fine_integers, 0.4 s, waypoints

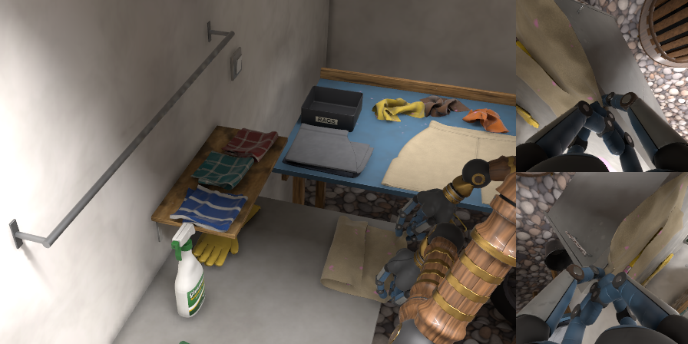R 337 -274 933, 59 21 -78, 81 -7 59, 0, tips 0 -6 175, -25 0 112, 0 12 179, 17 0 145. L 343 -24 929, 40 -11 -91, -91 -20 -37, 0, tips 0 8 177, -26 0 110, 0 -11 178, 17 0 141. Base. Camera 279 1205 2206, 27 -76 -59, -95 -32 -1
33736,-27370,93266,19270,19266,8553,0,0,-554,17482,-2501,-2,11192,-33,1230,17924,1745,17,14466,34251,-2421,92879,-22304,18692,-5727,0,0,771,17655,-2594,13,10994,4,-1089,17808,1682,21,14097,0,0,0

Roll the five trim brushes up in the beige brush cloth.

33910,-27455,93939,19538,19465,8266,0,0,-366,17379,-2589,-5,11399,-34,307,17425,2538,17,13405,34563,-2474,93536,-22344,18988,-5750,0,0,191,17337,-2629,2,11339,2,-93,17223,2408,22,13044,5,0,0
